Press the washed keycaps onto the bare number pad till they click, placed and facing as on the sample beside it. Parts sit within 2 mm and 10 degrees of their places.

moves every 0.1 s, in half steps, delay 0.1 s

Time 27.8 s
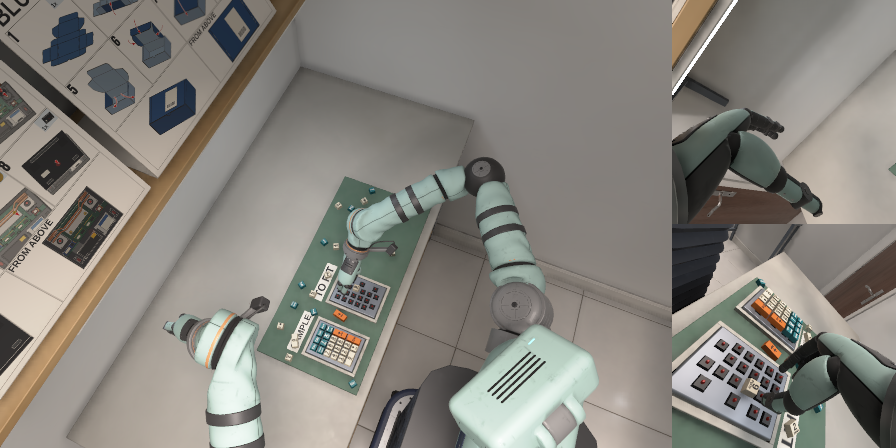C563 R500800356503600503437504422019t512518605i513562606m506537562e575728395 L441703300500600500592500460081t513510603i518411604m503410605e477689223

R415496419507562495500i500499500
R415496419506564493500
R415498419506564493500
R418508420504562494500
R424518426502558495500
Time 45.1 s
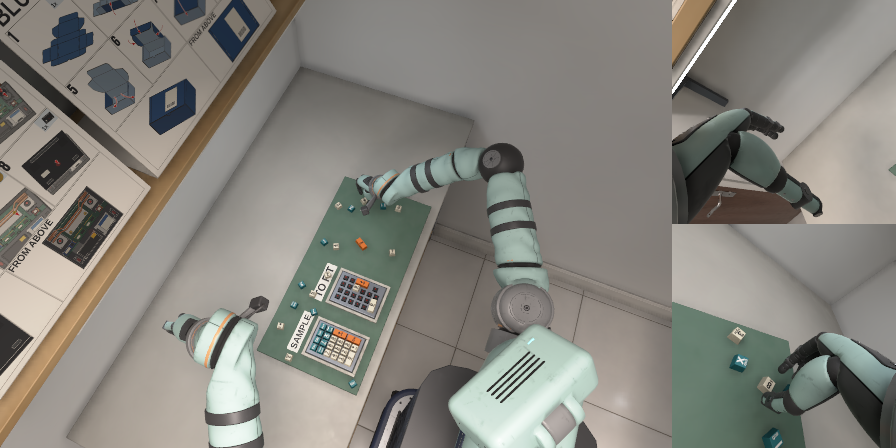C563 R515806430500600499451501587018t513518605i513561605m506537562e583715394 L441703300500600500592500460081t513510603i518411604m503410605e477689223

hold
hold
hold
R499510496t500505500i500496500
R499520496
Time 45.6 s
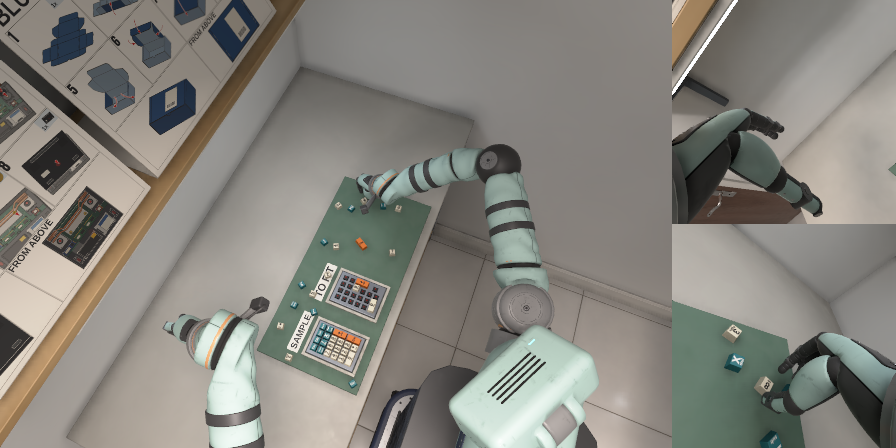C563 R515807430500600500451500587017t513519605i513560605m506537562e582716394 L441703300500600500592500460081t513510603i518411604m503410605e477689223

R499516498t500505500i500496500
R499508496t500504500i500496500
R502502495t500504500i500496500
Rt500504500i500496500
Rt499504500i500495500
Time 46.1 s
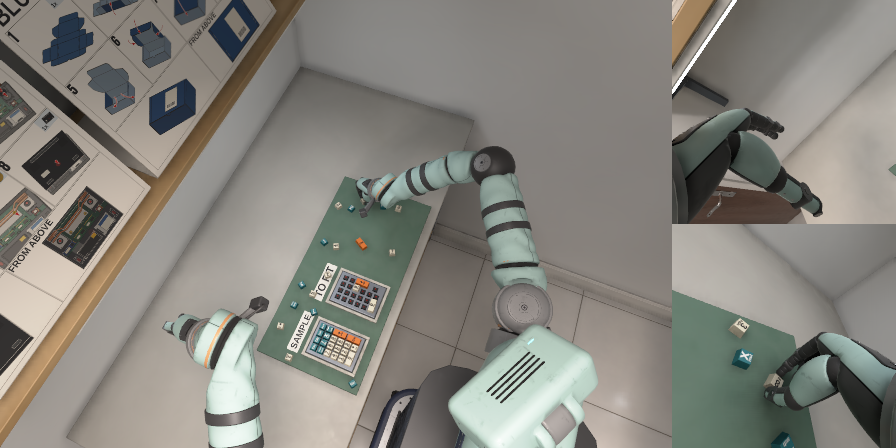C563 R515810430500600500451500587007t513526605i513554605m506537562e581717394 L441703300500600500592500460081t513510603i518411604m503410605e477689223

Rt499505500i500495500
Rt500501499i500498499
R501492497t501503499i501497499m500500498
R501480497
R501470497500498500500t501506499i501496499m500500497
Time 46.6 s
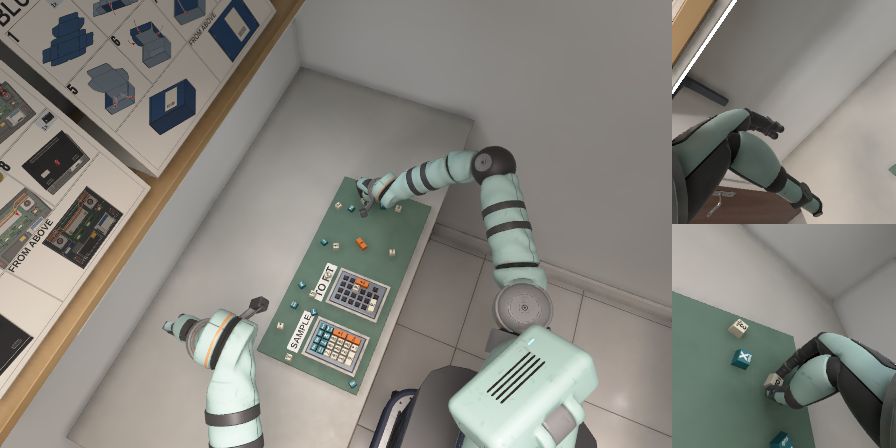C563 R515809430500600500451500587005t513527605i513552605m506537561e582717394 L441703300500600500592500460081t513510603i518411604m503410605e477689223

R501462491500488500500
R499456481500478500500
R498460467500458500500
R496470457500442500500
R496482452500432500500
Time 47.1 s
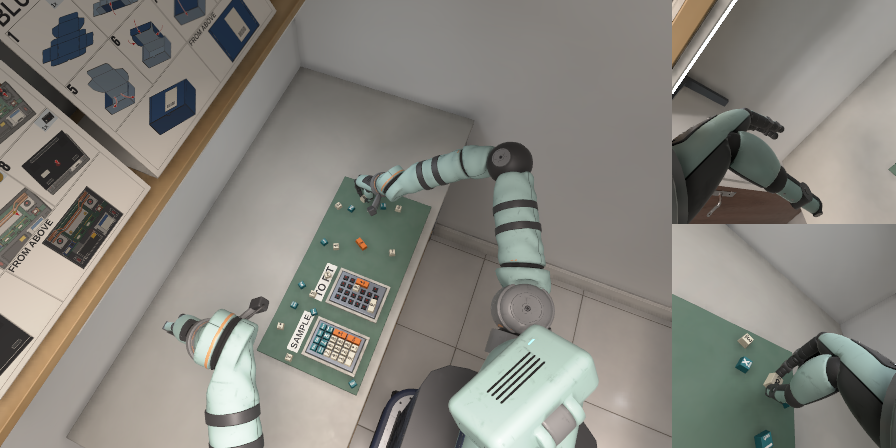C563 R514799424500600500427500568004t513528605i513552605m506537559e590712393 L441703300500600500592500460081t513510603i518411604m503410605e477689223

R495494448498428501500
R495498448498430501500e509506501
R496498450500430500500e512520504
R495496448500428500500e513530506
R494496446498428501500e502528506
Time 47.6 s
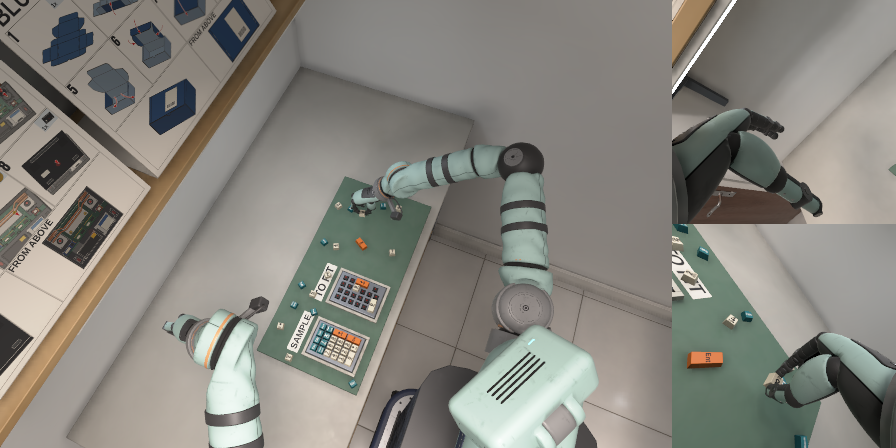C563 R513799411501600501400501507004t513528605i513552605m506537559e595715394 L441703300500600500592500460081t513510603i518411604m503410605e477689223

R494496445498428501500e492530507
R492496445499426503500e483528507
R494496446498426501500
R494498446498428501500
R494498446498428501500
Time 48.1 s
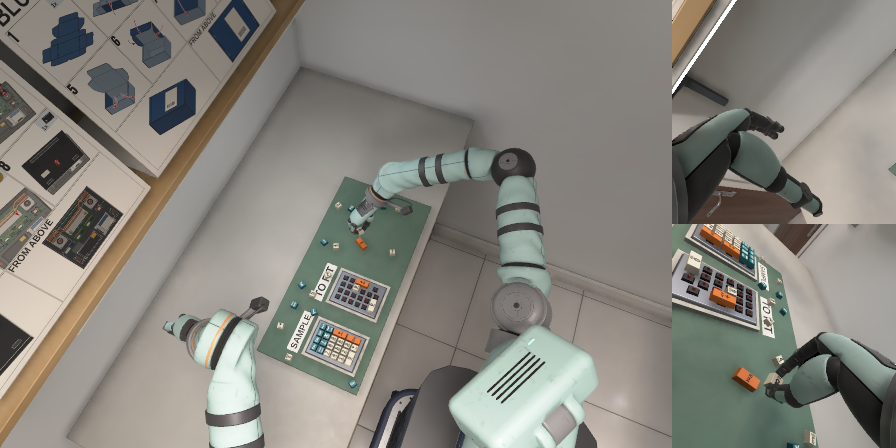C563 R511799397500600500419500441004t513528605i513552605m506537559e591721395 L441703300500600500592500460081t513510603i518411604m503410605e477689223

R495496448500428500500
R495496448500428500500
R495496448499428498500
R495496448499428498500
R497498448502430499500
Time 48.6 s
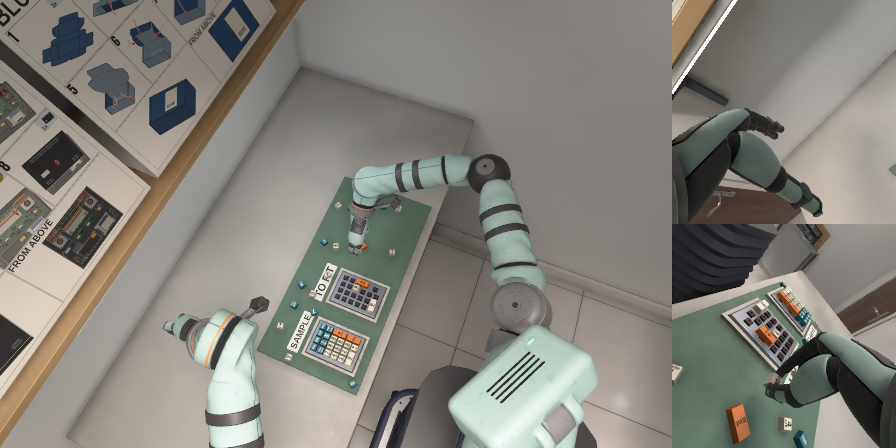C563 R509799383500600500477500403004t513528605i513552605m506537559e578727395 L441703300500600500592500460081t513510603i518411604m503410605e477689223

R497498448502430499500
R495496448500428500500
R494496446500428500500
R497498448500430500500e437508482
R495496448500430500500e436502478
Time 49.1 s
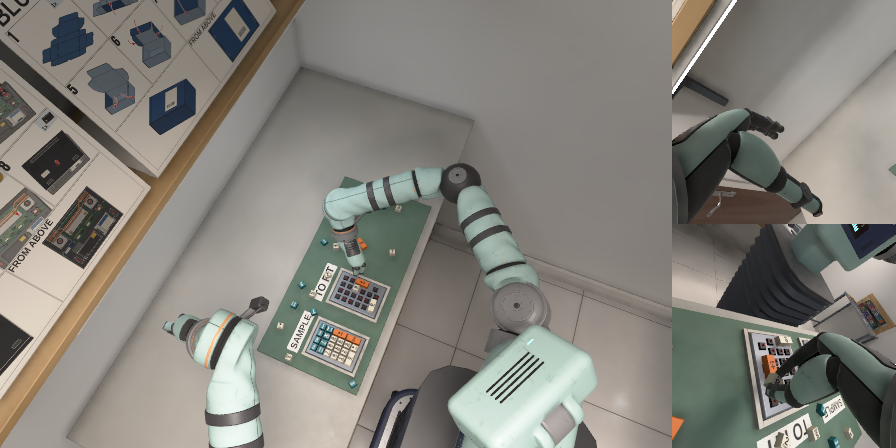C563 R508799369499600500545500411004t513528605i513552605m506537559e563731392 L441703300500600500592500460081t513510603i518411604m503410605e477689223

R495496448502430499500
R498500449502432499500
R496504452500436500500
R496508463500450500500
R499510477500468500500
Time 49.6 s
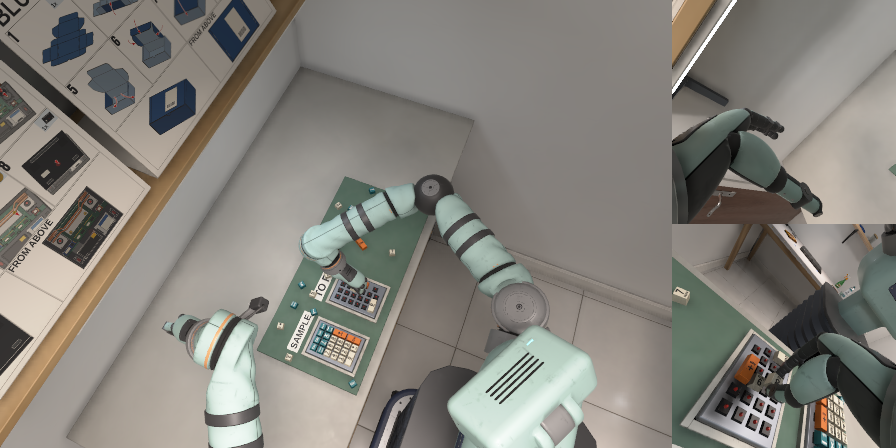C563 R506800356500600500588500453004t513528605i513552605m506537559e549733386 L441703300500600500592500460081t513510603i518411604m503410605e477689223

R502506489500486500500
R502502495
R502498499500500500500
hold
R502498499t501503499i500496499m500500499
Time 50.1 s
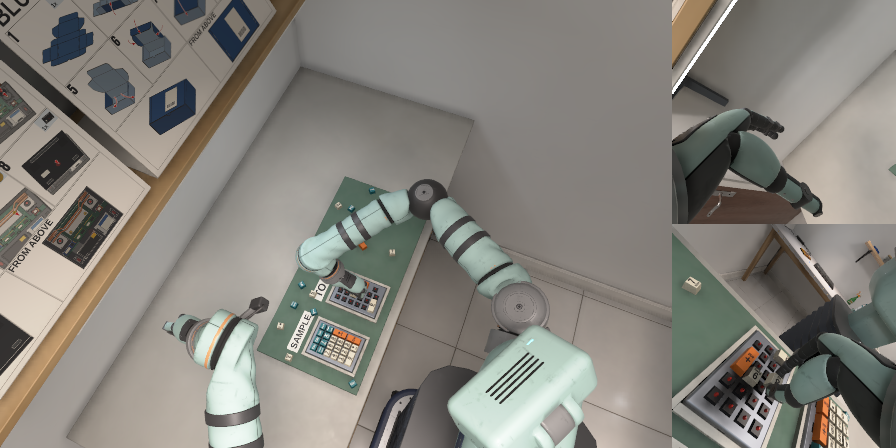C563 R506802355500600500591500459004t513528605i513552605m506537559e548734385 L441703300500600500592500460081t513510603i518411604m503410605e477689223

R500508500501502497500t500501500i500499500
R499518503501504497500t500499500i500501500m500500501
R499516503t500499500i500501500m500500501
R500506500t500498500i500502500
Rt500498500i500502500
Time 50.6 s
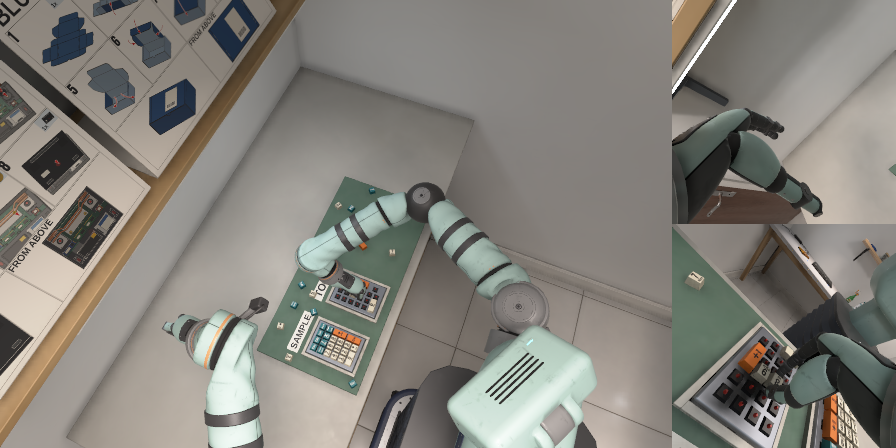C563 R506805356501600500590499457007t513527605i513554606m506537560e547736384 L441703300500600500592500460081t513510603i518411604m503410605e477689223

Rt500494500i500505500
R501488497500498500500t500492500i500507500m500500501
R497480499t500492500i500505500m500500502
R488480502501496502500
R479486506501496502500t500498500m499500502
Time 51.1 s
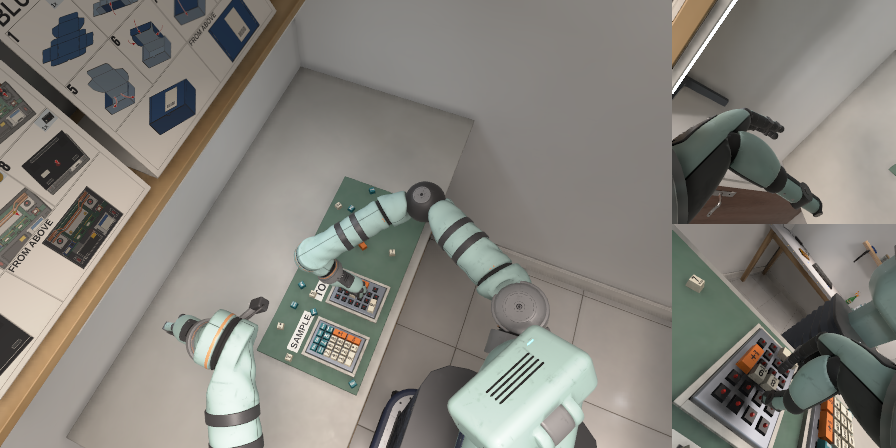C563 R504802356500600500591500459018t513518605i513561606m506537561e546734384 L441703300500600500592500460081t513510603i518411604m503410605e477689223

R481494505
R486500503500498500500
R494500500
R499496498501500502500
hold
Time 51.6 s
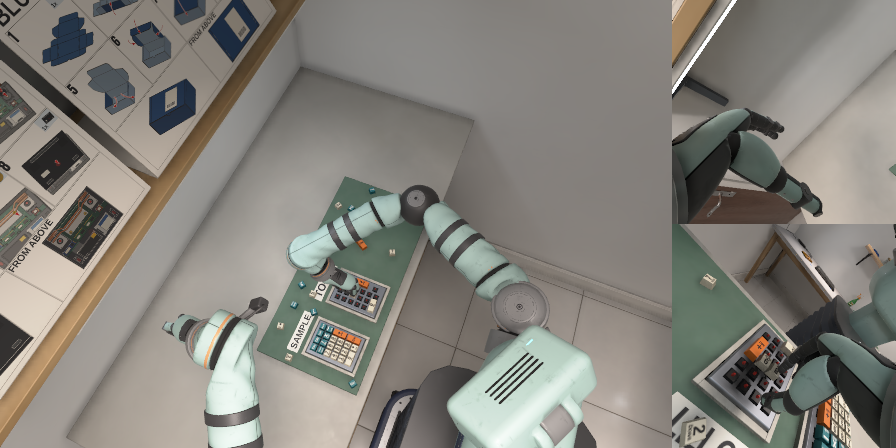C563 R501802357500600500592500460019t513517605i513561606m505537562e544735382 L441703300500600500592500460081t513510603i518411604m503410605e477689223

hold
R502504499
R500510500
R501512497
R501518497i499499500
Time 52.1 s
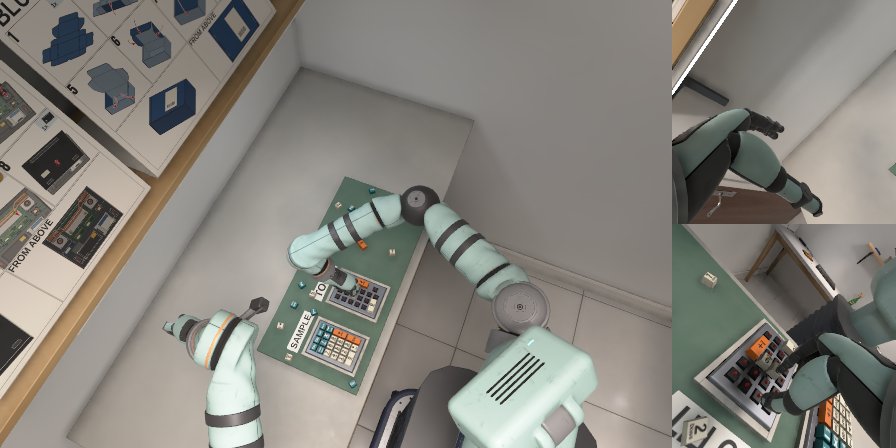C563 R501803357500600500592500460019t513517605i513561605m505537562e543736382 L441703300500600500592500460081t513510603i518411604m503410605e477689223

R500520500
R501520502
hold
hold
hold
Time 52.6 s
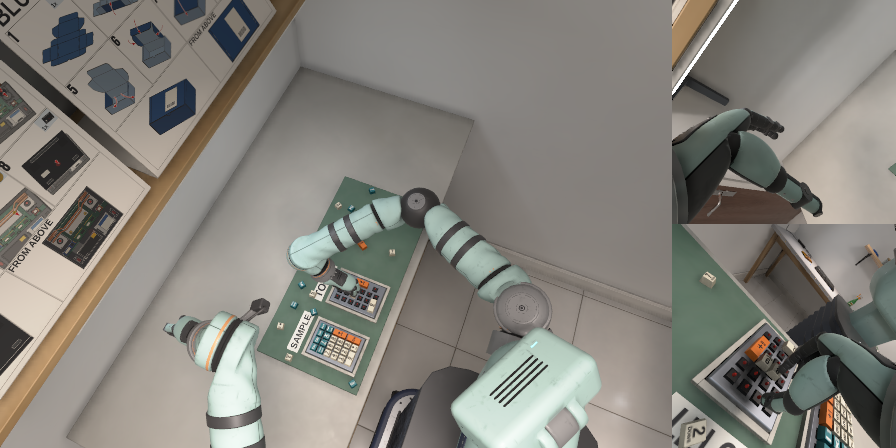C563 R501804357501600500592499460019t513517605i513560605m505537562e543736381 L441703300500600500592500460081t513510603i518411604m503410605e477689224

hold
R499500498
R497482497i499500501
R490476487
R482476470502500506500
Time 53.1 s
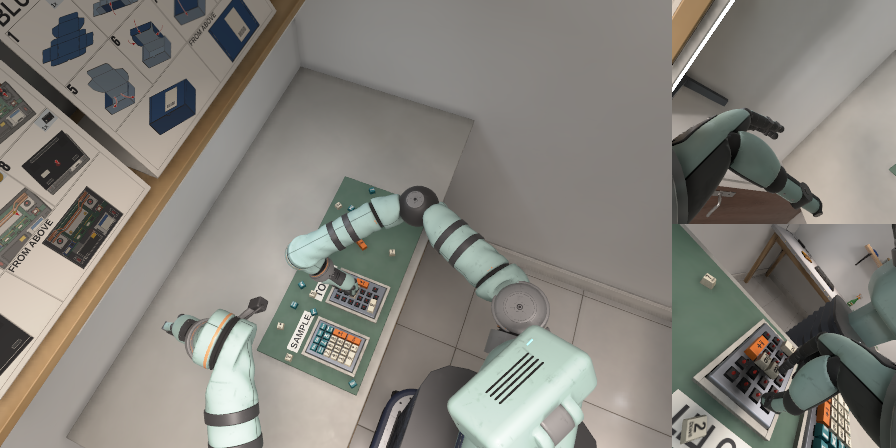C563 R499801357501600500592499460019t513517605i512561606m505537562e542734381 L440704301500600499592500460081t513510603i518411604m503410605e477689223

R464484445503498507500i501499500
R446492427503498507500
R434496418503498507500e434506435
R431498415504496509500e433506427
R431498415504496509500e437508421
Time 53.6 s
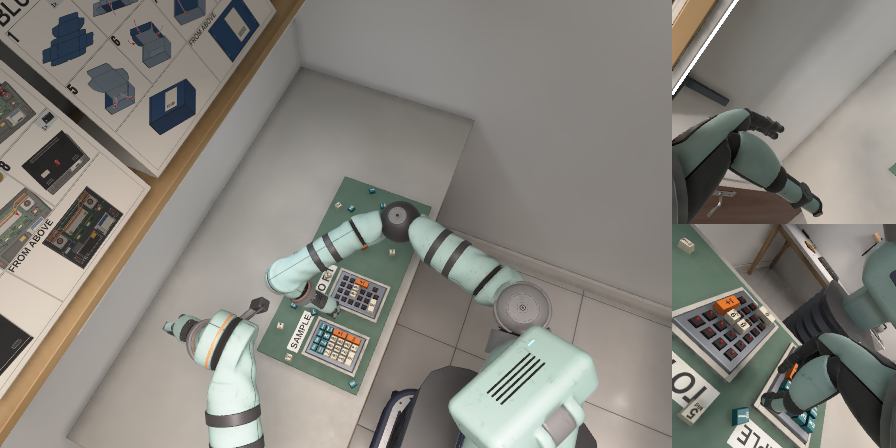C563 R484800338494600503592507463019t513517605i513561606m505537562e528735367 L441703300500600500592500460081t513510603i518411604m503410605e477688223

R433500415504498509500
R434508418504498511500
R441520424502496510500e460538402
R457524444501496508500e474546416
R474526465e486538437
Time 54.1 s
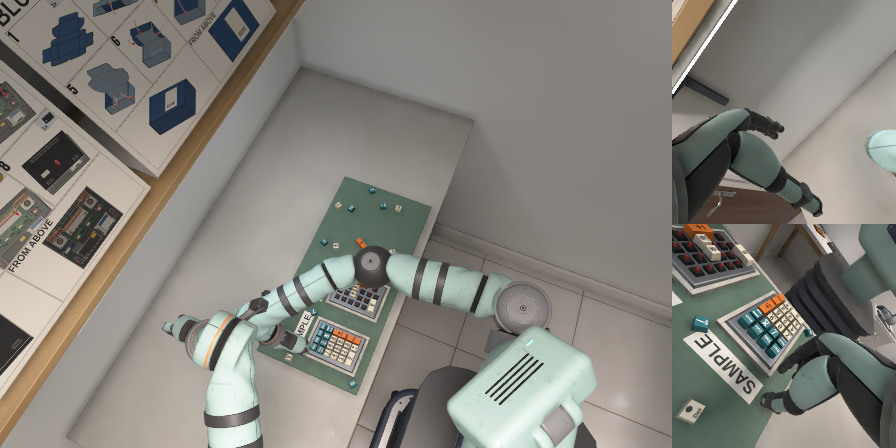C563 R466804317487599505593514466019t513517605i513561606m505537562e516742343 L441703300500600500592500460081t513510603i518411604m503410605e477688223

R490516485e493522464
hold
R503498501
R504498500
hold
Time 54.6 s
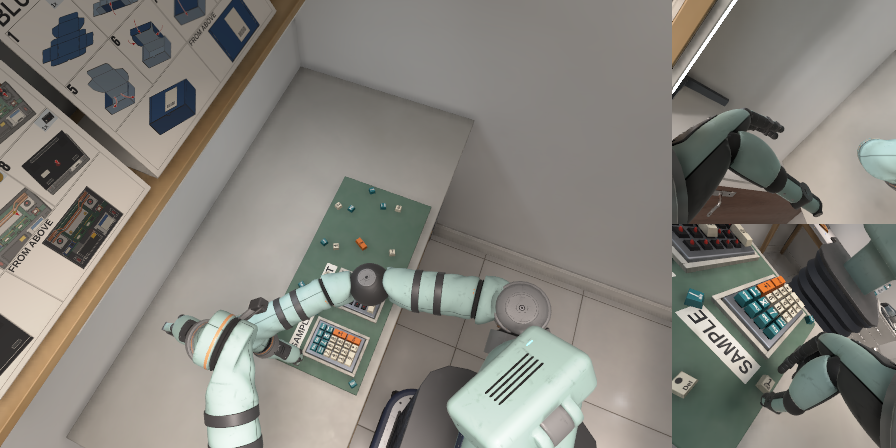C563 R464806315486599505593515466019t513517605i513561606m505537562e515744339 L441703300500600500592500460081t513510603i518411604m503410605e477689223

hold
hold
R505498502
hold
hold
R504496500
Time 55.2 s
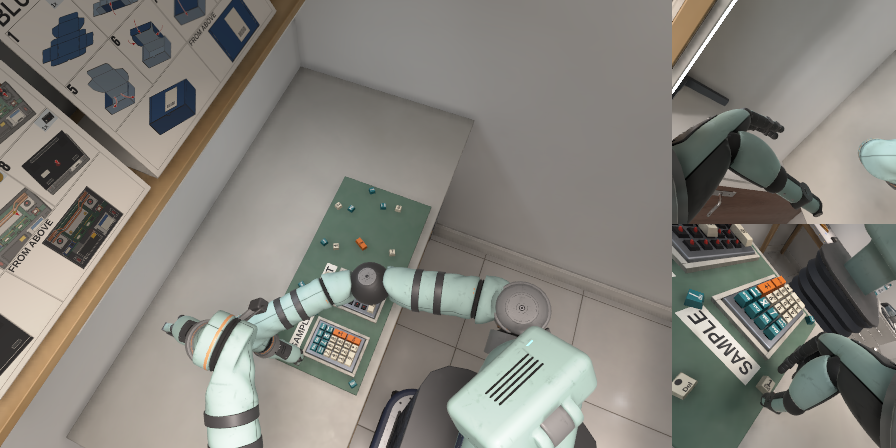C563 R465806315486599505593515466019t513517605i513561606m505537562e515745340 L441703300500600500592500460081t513510603i518411604m503410605e477689223

hold
R504502500t500506500i500493500
R503514501501502502500
R503518501t500506500i500493500
R503512501500500500500t500506500i500493500
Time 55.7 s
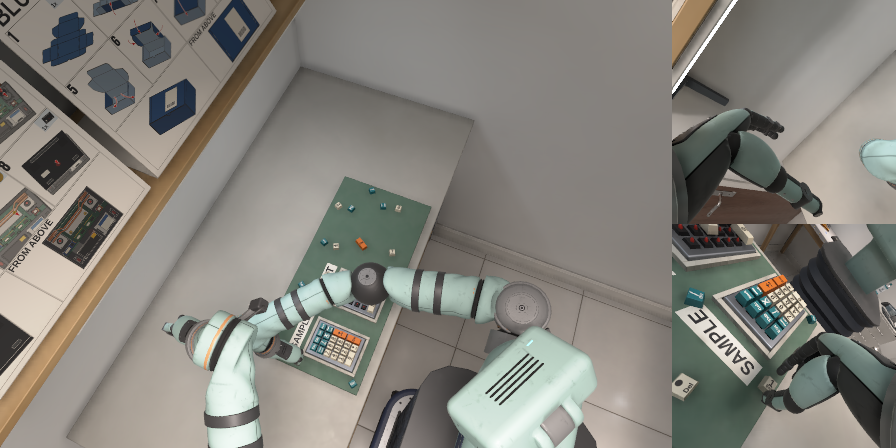C563 R465809316485599506592516465011t513522605i513555606m505537562e516746340 L441703300500600500592500460081t513510603i518411604m503410605e477689223

Rt499505500i500493500
Rt499506499i500492499
R504498499t500503499i501495498
Rt501505498i501495498m500500498
hold
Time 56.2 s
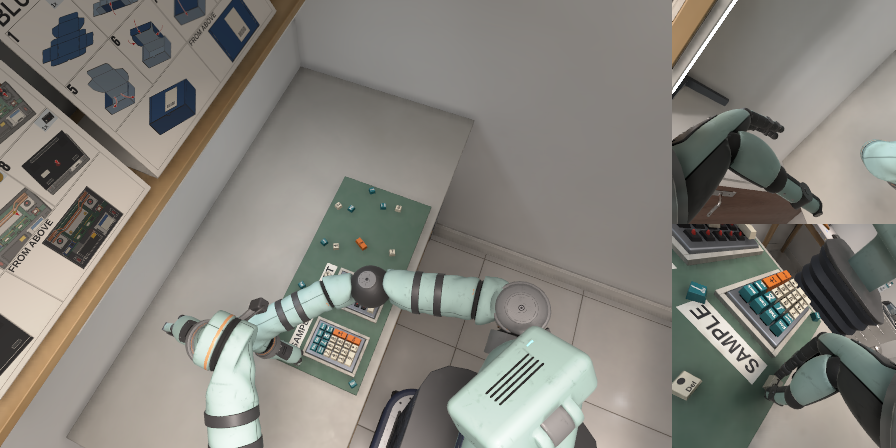C563 R465810316485599506592516465006t512525605i513549606m505537562e516747339 L441703300500600500592500460081t513510603i518411604m503410605e477689223

R504496500t501505499i500496499m500500497
R504488500
R504476500
R505464502500506500500
R510458505500516500500
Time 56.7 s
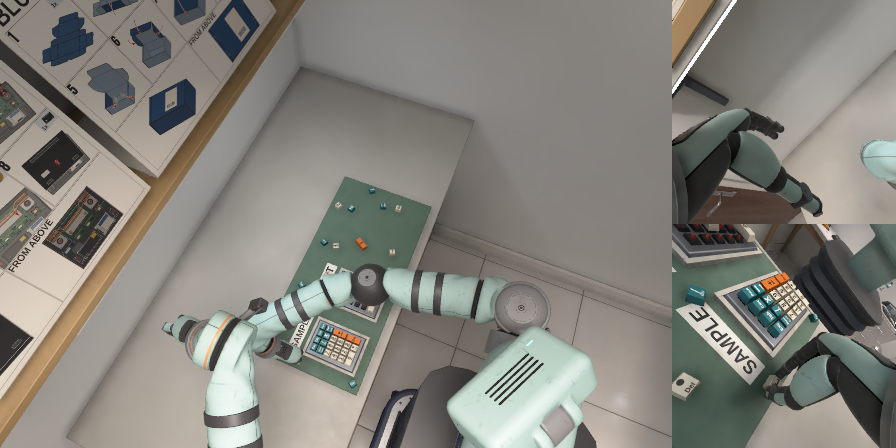C563 R465807316485599506592516465006t513526605i513550606m505537559e516744341 L441703300500600500592500460081t513510603i518411604m503410605e477689223

R521460509501532502500
R531466518501550502500
R537478522500564500500
R537490524500570500500
R538496526500570500500e550492575
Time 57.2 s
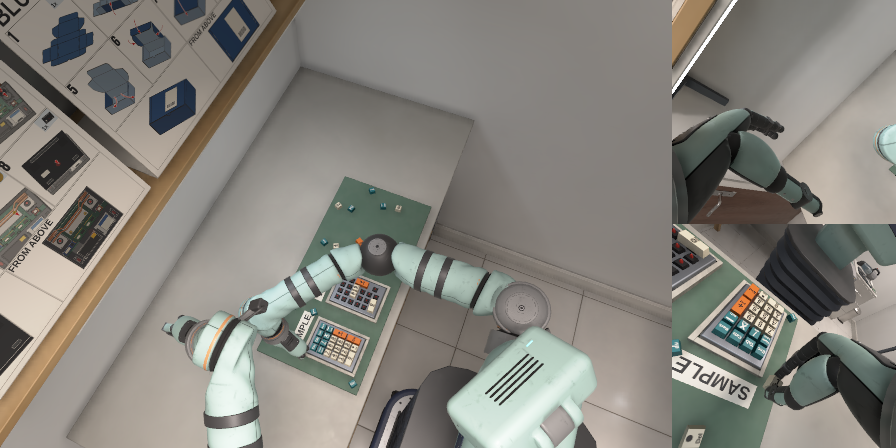C563 R471799320488598513568518429006t513526605i513550606m505537559e525740362 L441703300500600500592500460081t513510603i518411604m503410605e477689223

R537498524500572500500
R537498524503572501500
R537498524502572499500
R537496524502572499500
R537498524502570499500
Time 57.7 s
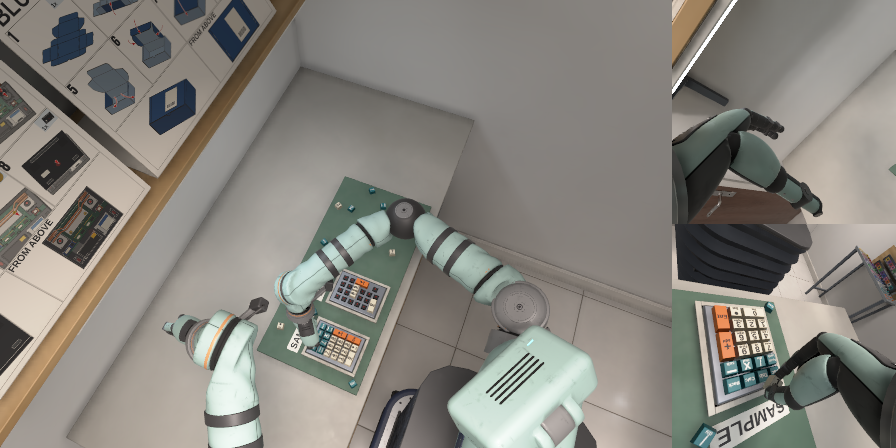C563 R482799327499598520506520402005t513526605i513550606m505537559e541736379 L441703300500600500592500460081t513510603i518411604m503410605e477689223

R537498524502570499500
R537498524502572499500
R537498524501570497500
R535496525501570497500
R535496523501572497500
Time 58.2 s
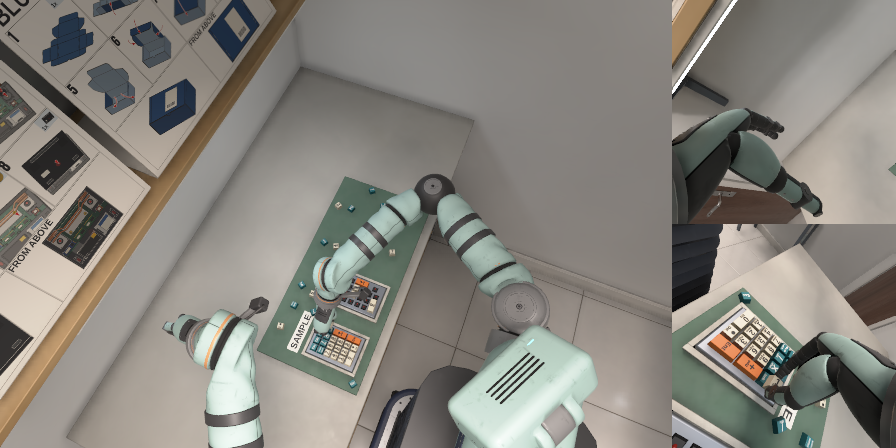C563 R492799335512598518443522420005t513526605i513550606m505537559e556730389 L441703300500600500592500460081t513510603i518411604m503410605e477689223

R537498524501572497500
R537498524501572497500
R537498524501572497500
R538498526503572497500
R537496524501572497500
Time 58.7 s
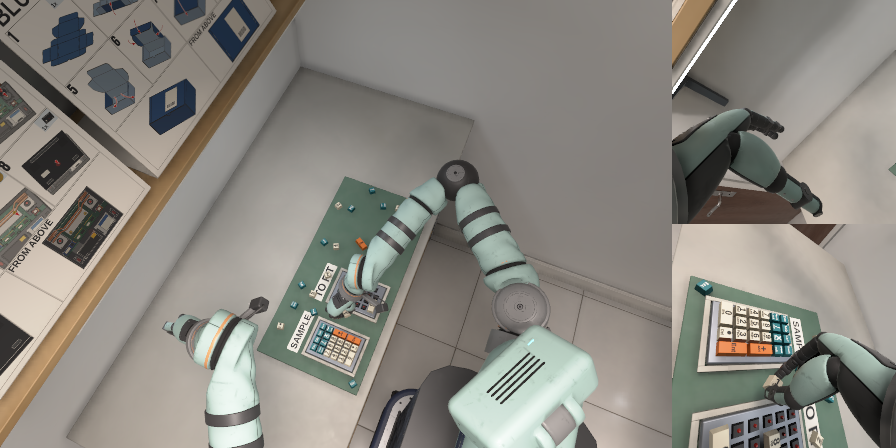C563 R503799342523597506406524475005t513526605i513550606m505537559e567725393 L441703300500600500592500460081t513510603i518411604m503410605e477689223

R535500523501570497500
R535504525500568496500
R530506521499556498500
R520510512499538498500
R512510504499522498500
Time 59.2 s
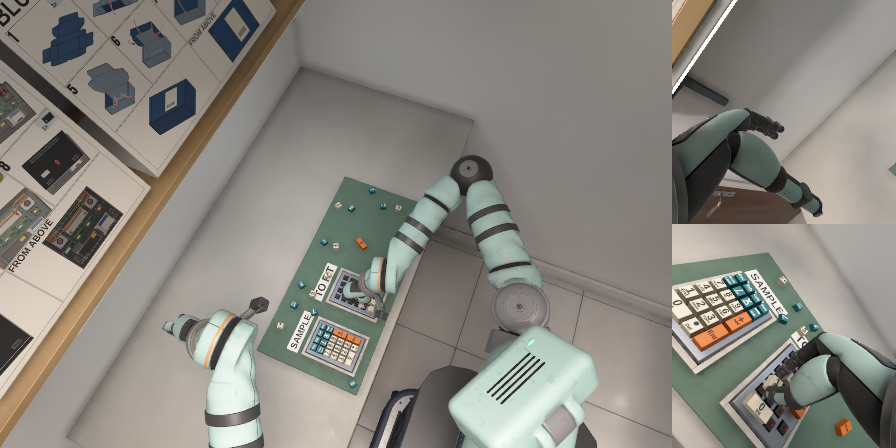C563 R511801348524597491409526532005t513526605i513550606m505537559e572725394 L441703300500600500592500460081t513510603i518411604m503410605e477689223

R506502500502510499500
hold
hold
R501498497
hold
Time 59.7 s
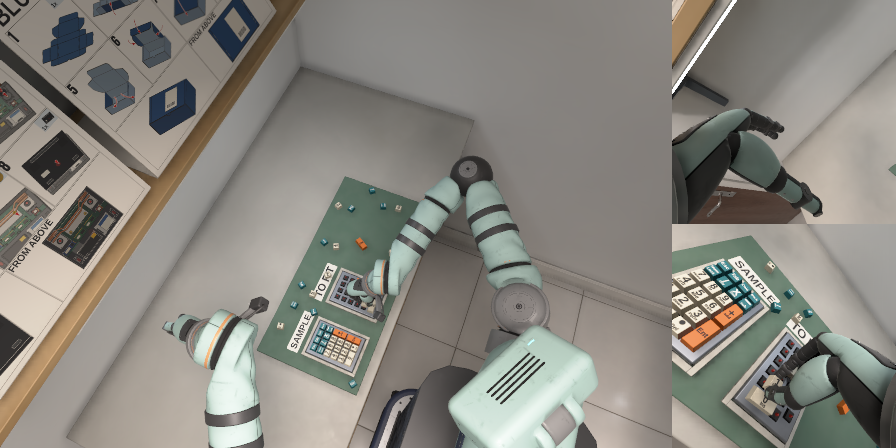C563 R512802348524597490412526539005t513526605i513550606m505537559e571725394 L441703300500600500592500460081t513510603i518411604m503410605e477689223

hold
R499498496
hold
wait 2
R500504496500500506500t500502499i500498499
R499510492502500510500t500501500i500499500e496508500
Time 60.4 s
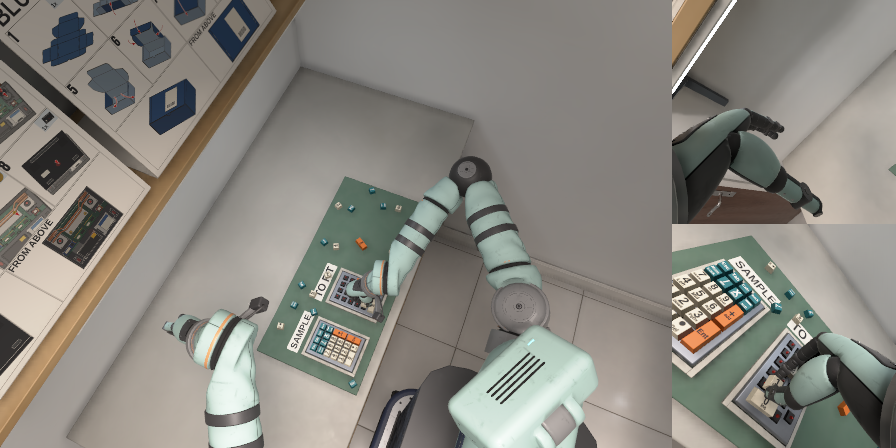C563 R512802348523597490411525539006t513526605i513550606m505537559e571726394 L441703300500600500592500460081t513510603i518411604m503410605e477689223

R500508494503500507500t500499500i500501500
Rt500498500i500502500
R501500497t500498500i500503500
R501496497t500497500
R503488497501500504500t500492500i499509500m500500501
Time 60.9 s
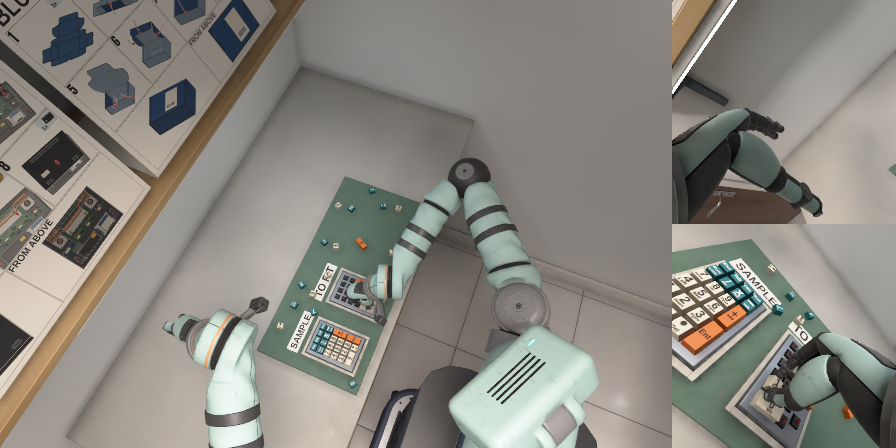C563 R512804347519598491410521539009t513523605i513552606m505537559e570727394 L441703300500600500592500460081t513510603i518411604m503410605e477689223

R507480497504500505500m500500502
R519482495504500505500t500497499i500507499
R528488489502500506500i500503499
R524496491t500501500m500500501
R518500495503500501500
